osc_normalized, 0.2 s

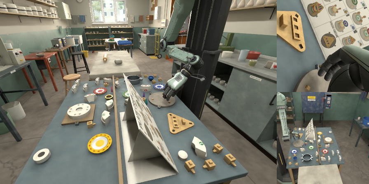R 236 58 69, 1 -34 -94, 100 1 0, 44, tips 19 25 149, 31 87 150, 8 88 150, -13 48 80. Base. Camera 832 521 501, -51 -71 -48, -81 58 -1

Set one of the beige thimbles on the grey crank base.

[0.002, 0.004, 0.098, 0.000, 0.000, 0.000, 0.18, -0.001, -0.011, 0.000, 0.001, 0.008, 0.000, -0.001, 0.011, 0.002, 0.000, 0.000, 0.000, 0.000, 0.000, 0.000]
